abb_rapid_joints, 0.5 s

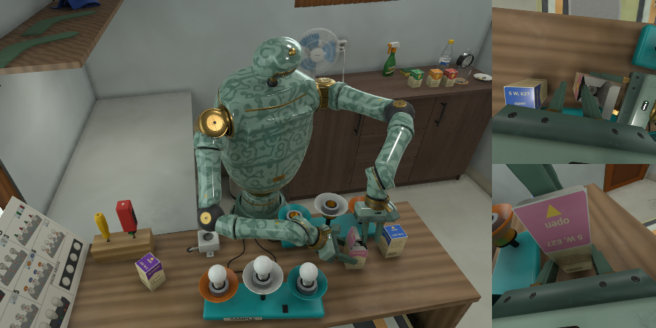R joints 48 24 -53 93 -134 50 149, 569 13 49, 41 74 -53, 88 -48 0, 54. L joints 107 19 -107 82 -111 76 14, 592 59 118, 21 -13 -97, -48 -88 1, 29. Torso joints 277. Base. Camera 1027 -581 949, -71 35 -61, 47 88 -3
T_ROB_R: MoveAbsJ [48.4,23.7,-52.6,92.5,-133.5,49.8,148.7], vmax, fine, tool0;
T_ROB_R: g_MoveTo 53.8;
T_ROB_L: MoveAbsJ [106.7,19.1,-106.8,82.2,-110.9,75.8,13.9], vmax, fine, tool0;
T_ROB_L: g_MoveTo 28.5;
Set_torso [276.6];
Set_base [0.0,0.0,0.0];

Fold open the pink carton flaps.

T_ROB_R: MoveAbsJ [48.4,23.7,-52.6,92.5,-133.5,49.8,148.6], vmax, fine, tool0;
T_ROB_R: g_MoveTo 51.2;
T_ROB_L: MoveAbsJ [106.9,15.8,-106.3,84.0,-112.5,76.5,19.4], vmax, fine, tool0;
Set_base [0.0,-0.1,0.0];
